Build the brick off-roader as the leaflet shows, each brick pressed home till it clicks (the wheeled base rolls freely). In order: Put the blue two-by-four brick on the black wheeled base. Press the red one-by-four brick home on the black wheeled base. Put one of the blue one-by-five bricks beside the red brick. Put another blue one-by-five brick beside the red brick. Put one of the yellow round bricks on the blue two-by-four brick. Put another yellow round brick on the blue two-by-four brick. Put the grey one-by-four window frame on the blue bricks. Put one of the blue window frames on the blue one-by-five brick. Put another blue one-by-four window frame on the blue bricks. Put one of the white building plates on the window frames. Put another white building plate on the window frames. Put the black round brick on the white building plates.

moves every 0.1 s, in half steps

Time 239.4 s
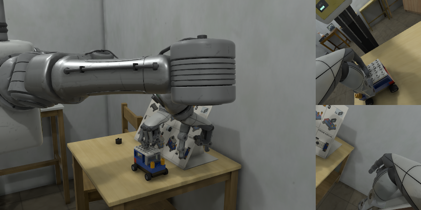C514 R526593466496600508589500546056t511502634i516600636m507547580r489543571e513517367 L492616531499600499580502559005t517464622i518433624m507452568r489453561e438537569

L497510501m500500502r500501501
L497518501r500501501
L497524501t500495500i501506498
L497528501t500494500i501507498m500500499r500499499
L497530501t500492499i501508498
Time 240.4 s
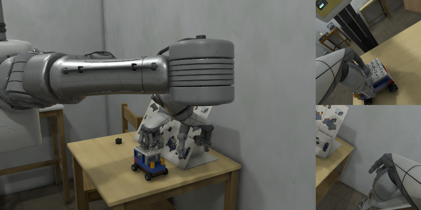C514 R526593466496600508589500546056t511502634i516600636m507547580r489543571e513518367 L492617531499600500580501560006t517464621i519433622m507451568r489453561e439538569

L497494501
hold
hold
Lt501490497i501510496
Lt501492497i501508497r500500499
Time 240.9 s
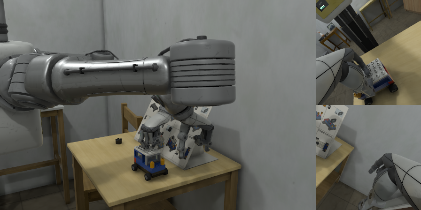C514 R526593466496600508589500546056t511502634i516600636m507547580r489543571e513518367 L492617531499600499580501560005t517464622i519433623m507451568r489453561e439537569

Lt500494498i500505498
L496498500t501493498i501506498
Lt500495498i500504498r500500501
Li501504498m500501501
L496498500499500502500m500501502r500501502
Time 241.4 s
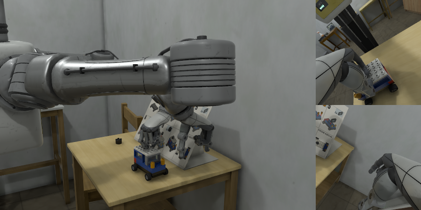C514 R526593466496600508589500546056t511502634i516600636m507547580r489543571e513518367 L492617531499600500580501560005t517464622i518433623m507451568r489453561e439537569

hold
Lt500496499
L497498501
Lt500498499i500502499
L499496502t500500499i500501500
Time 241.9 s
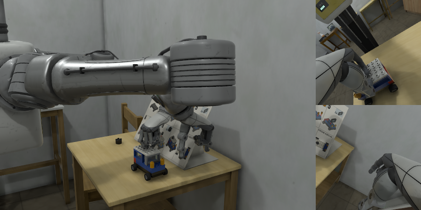C514 R526593466496600508589500546056t511502634i516600636m507547580r489543571e513518367 L492617531498600499580502560005t517464622i519433623m507452570r489454562e439537569

L501496503t500501500i500499500
L503498504
L502500505t500502500i500498500
L502502505i500498500
L503502504t499505500i499494500
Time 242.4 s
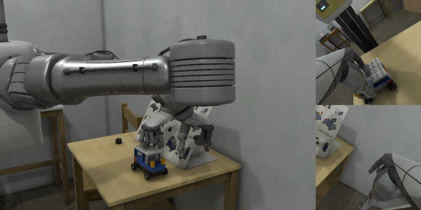C514 R526593466496600508589500546056t511502634i516600636m507547580r489543571e513518367 L493617532498600499580502560008t517465622i518431623m507452570r489454562e439538568

L503500504t499509500i499490500m500501505r500501504
L503500504t498511500i498486500m500501507r500501506
L501496503t499509500i498487500m500501508r500501506
L499494502i498490500r500501505
L497490501m500500503
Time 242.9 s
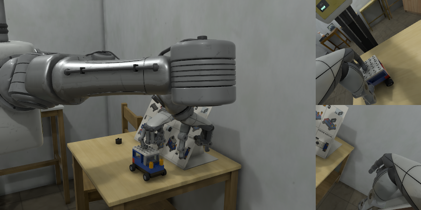C514 R526593466496600508589500546056t511502634i516600636m507547580r489543571e513518367 L494617533498600499580502560027t515478622i516415622m507453578r489456569e440538568

L497488501t500501500i499497501r500501502
L497484501
L497482501i500501501m500500501r500500501
L496480498i500503500
L496484498i500504500
